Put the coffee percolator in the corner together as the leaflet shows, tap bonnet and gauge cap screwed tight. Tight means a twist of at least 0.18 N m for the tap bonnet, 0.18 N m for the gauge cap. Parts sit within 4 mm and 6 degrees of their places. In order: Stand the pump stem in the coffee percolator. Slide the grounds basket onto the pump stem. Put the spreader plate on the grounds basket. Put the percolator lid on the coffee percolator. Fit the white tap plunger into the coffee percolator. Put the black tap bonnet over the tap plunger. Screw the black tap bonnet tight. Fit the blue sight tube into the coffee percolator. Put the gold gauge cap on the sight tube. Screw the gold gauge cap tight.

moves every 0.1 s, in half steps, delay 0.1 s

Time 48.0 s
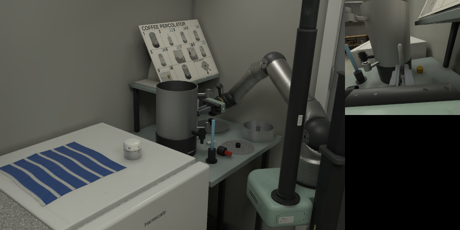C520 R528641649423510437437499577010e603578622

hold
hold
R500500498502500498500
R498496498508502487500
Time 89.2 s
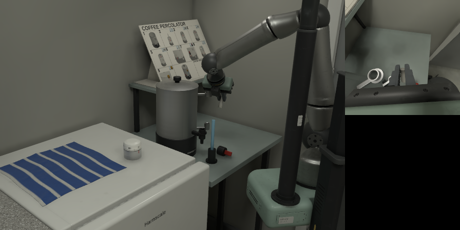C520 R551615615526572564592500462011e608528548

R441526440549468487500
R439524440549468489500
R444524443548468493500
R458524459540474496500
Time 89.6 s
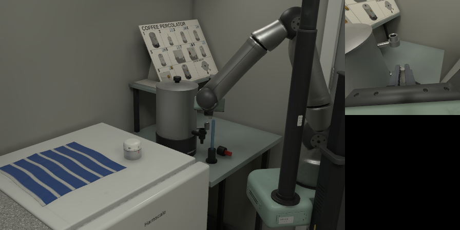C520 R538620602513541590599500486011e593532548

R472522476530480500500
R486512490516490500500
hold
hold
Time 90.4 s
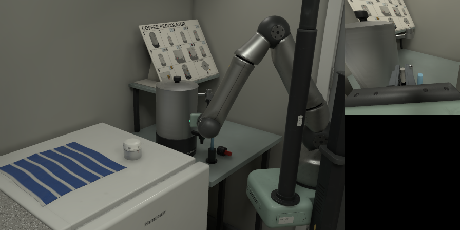C520 R531625595499519598600500501011e579537547

R500528498
R500524500
R500522500
R500524500
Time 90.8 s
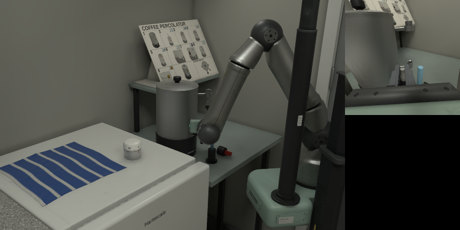C520 R531631595499518598600500501011e575540548

R500524500
R500520500
R500512500
hold
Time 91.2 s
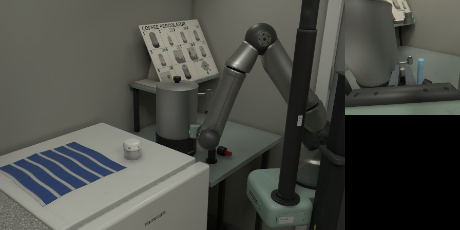C520 R531635595499518598600500501011e570543549

hold
R500502500500498500514
hold
R500502502
hold
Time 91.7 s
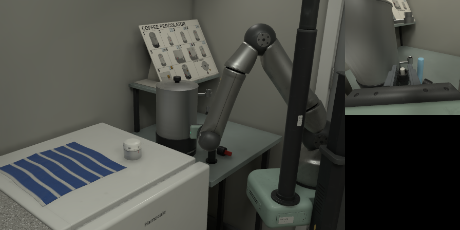C520 R531635595498518598600500502025e570544549

R500500500
hold
hold
R500494472
R502490443498504500506
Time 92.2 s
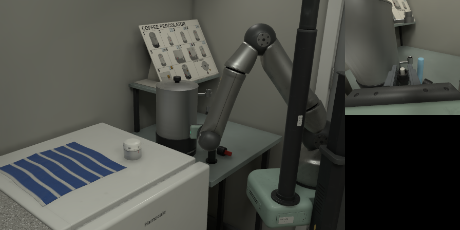C520 R531635594498518598600500502025e570544549

R513490438490516499500
R528492452480530499500
R542494472472542502500
R553500490468548502500
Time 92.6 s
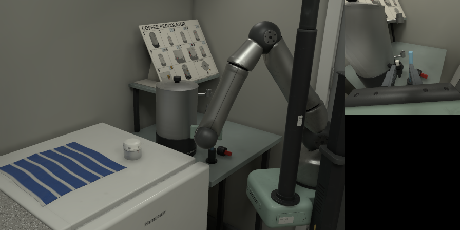C520 R535633582513528595599499486031e572541545

R557502500466550505500
R555502502469552508500
R549502503469552512500
R543504502470552514500
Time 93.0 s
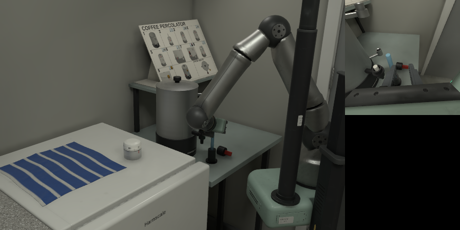C520 R547634582544551574587497450031e580537549

R537504503472552516500
R529506504475550520500
R525506505477550521500
R521508505477552523500
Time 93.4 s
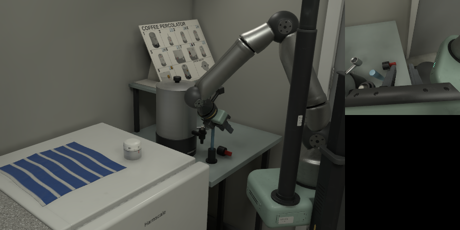C520 R554635582557569544565494425031e588534554

R517510506481552525500
R517512508484550527500
R516516510486550528500
R514518512488552530500
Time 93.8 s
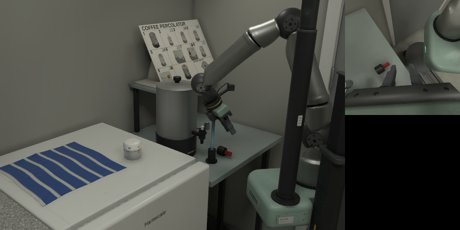C520 R559637584551586506528490405031e595532557

R512522514492552531500
R512526516494550531500
R511530521498550531500
R510536527500552530500
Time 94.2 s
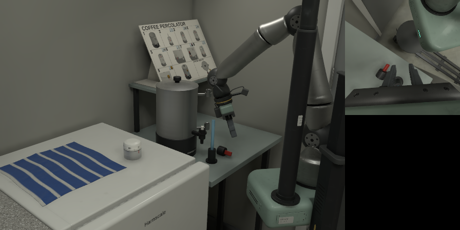C520 R562643587528595485491487401031e603530558

R506540531504552532500
R503542536506550531500
R501542538508550529500
R499544538512550527500
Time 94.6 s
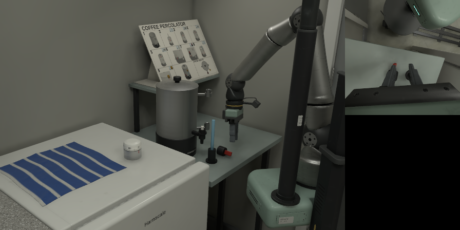C520 R563652595497599483457484411031e608529559

R498538527511542523500
R496530517508530517500
R497516508505516509500
hold
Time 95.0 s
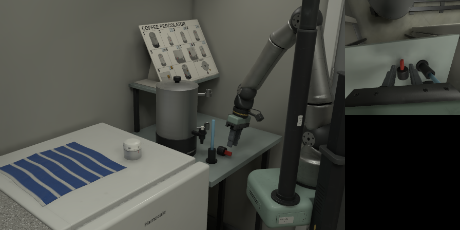C520 R562660600479598494436482426031e609530562

R500500500502500500500
hold
hold
R498506498493500505500
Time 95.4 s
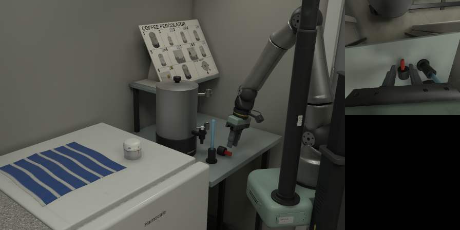C520 R562660600479598495435482426031e609530562

R495516497486498512500
R494524499484498514500
R494526499486498514500e491516548
R492534497489498510500e484518545
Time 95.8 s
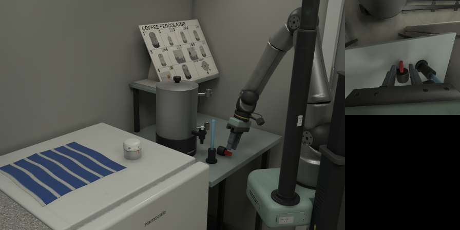C520 R561664600471595485438470428031e609532569

R492538497e486520542
R496524499
hold
R500500500
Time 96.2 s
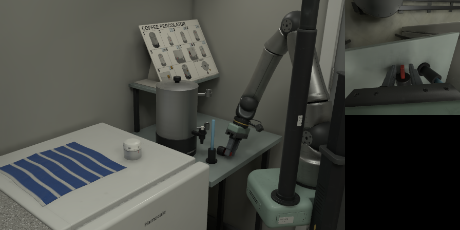C520 R560670600468593482439465429031e606536577

R500500500500500500469
R500500500
hold
hold
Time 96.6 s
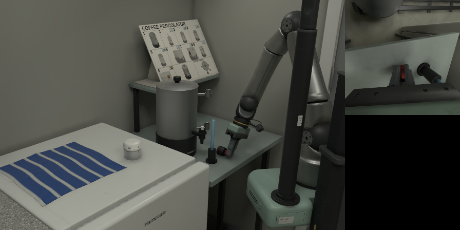C520 R560670600468593482439465429009e606536577

R500498500
R500484500
R500470500
R500466500
R500470500
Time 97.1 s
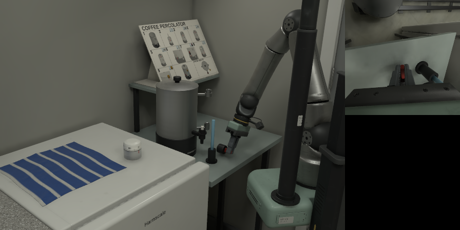C520 R560666600468593482439465429009e607534574

R500482500
hold
hold
hold
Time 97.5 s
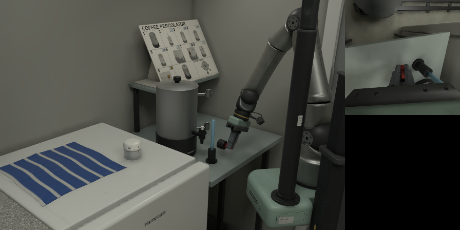C520 R560662600469593482439466429009e608532570

R502490498497486492500
R503478493494470485500
R503460493493458479500
R505444495492452475500
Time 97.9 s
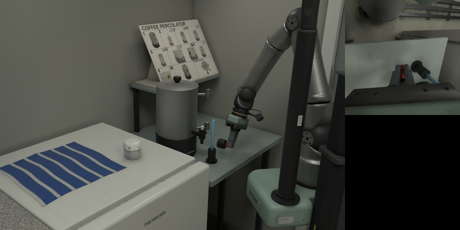C520 R560660599476594476446467423009e607532569

R508430497494448471500
R506422499496448470500
R504416499500448470500
R502412500502448469500
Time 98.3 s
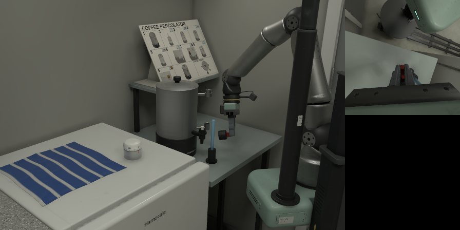C520 R562645598507595469472472408009e605532565

R500410498502450469500
R498410500504450471500
R494412501508448471500
R488416498510448470500
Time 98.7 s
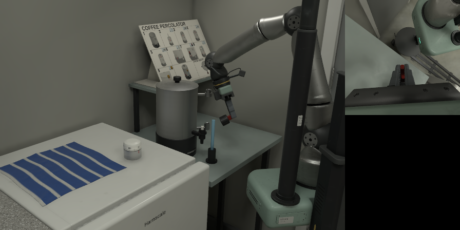C520 R562625598538590480504477403009e603531561

R475428495512450472500
R465440495516450473500
R457458494518448473500
R451472493521448475500
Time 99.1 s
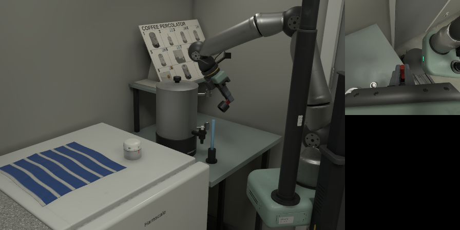C520 R557609598559580508537482409009e600531558

R449484495523450479500
R449490497524450481500
R452498501526450482500
R454500500528452486500
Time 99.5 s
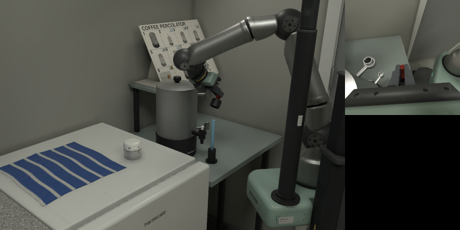C520 R547604597562567541563487424009e593533556

R456504500529452488500
R458512500531450490500
R464522499533450491500
R471532496532452496500
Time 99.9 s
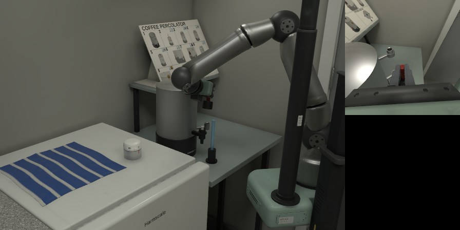C520 R536605597544545578589493454009e589534553

R483548494532452498500
R491558493532454499500
R495556495527462502500
R497544496519472503500
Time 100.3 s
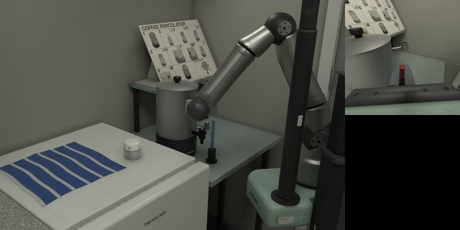C520 R531615596512521597599498489009e584536551

R500522498508484503500
R500506500
hold
hold
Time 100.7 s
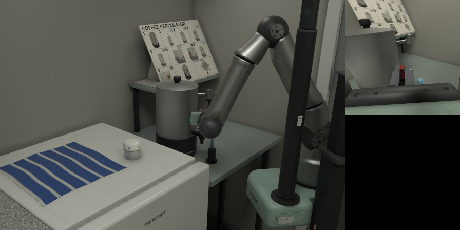C520 R531621596497513599600501502009e580538551

R500506502
R500514502502500500500
R498518502
R500520500
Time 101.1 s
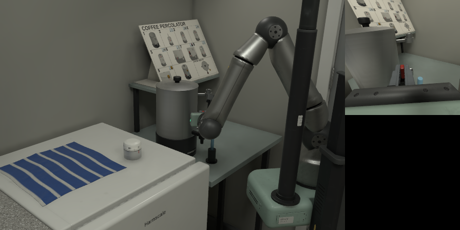C520 R531623596498512599600500502009e578539552

R500520500
R500520500
R498514500
hold
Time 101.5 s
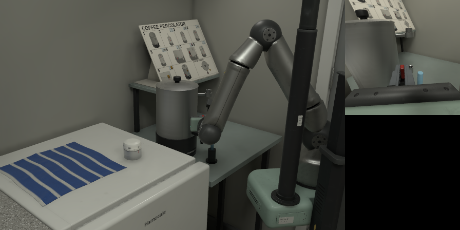C520 R531627596498512599600500502009e574541552

hold
R502504502498524500500
R502504502498548500500
R504506501500554500500
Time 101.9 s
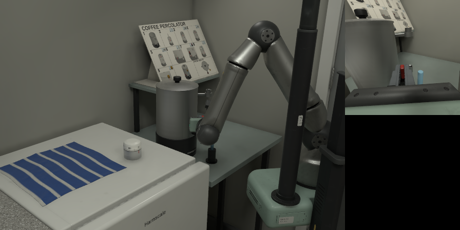C520 R531627596505512599600500495009e572543553

R502506500500548500516
R502506500498530500500
hold
hold
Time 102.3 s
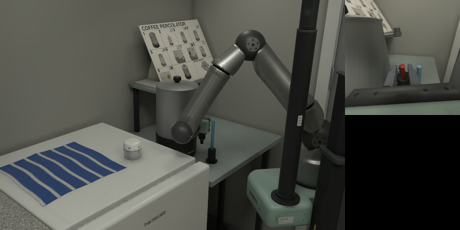C520 R531628596538512592592499462025e564550555

R500498502499500504500
R500498500480500515500
R500500500461498528500
R500500498452496535500
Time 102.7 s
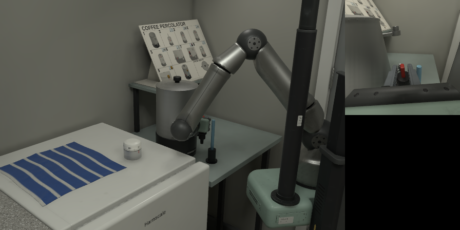C520 R532628596538520590592502461025e567547556

R498500498450494535500
R498498498452492535500
R498500498452492533500
R499500496450492533500
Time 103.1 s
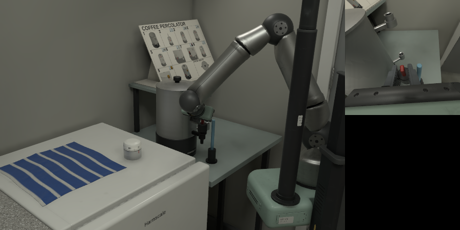C520 R531628596523559577592513462025e587535555

R499500496450490533500
R497498496452486535500
R497500496452486535500
R497498496454484533500
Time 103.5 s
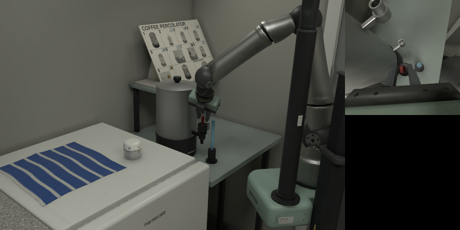C520 R531628595503584554590521463025e606528550

R496498499458484530484
R496496501473490520500
hold
hold
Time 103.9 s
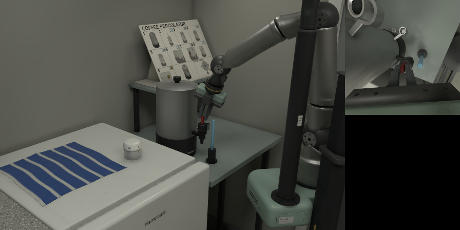C520 R531627595476595522588531464013e615527546

R498500500498504502500
R498500500489540510496
R498500498480580519500
R498500498475596524500
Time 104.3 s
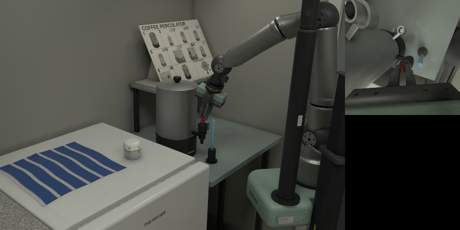C520 R531627594476595521582531452012e615527546

R498500500473600526500
R498502500473602524500
R498502500475602522500
R498504502475602522500
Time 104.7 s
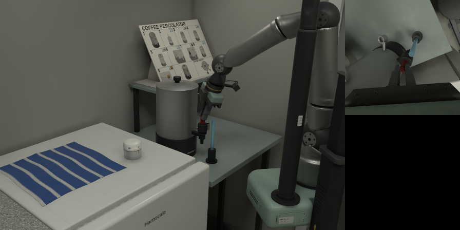C520 R531627594475594521529528409012e615527545

R498506502475602522500
R498506502473602522500
R498506502473602524500
R500506502475602524500
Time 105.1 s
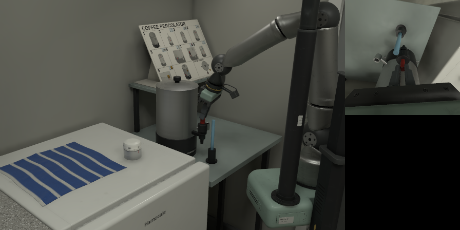C520 R531627594475595521444504417010e615527545

R500504502475602522500
R500504502473602522500
R500504502473602522500
R500504500473602524500
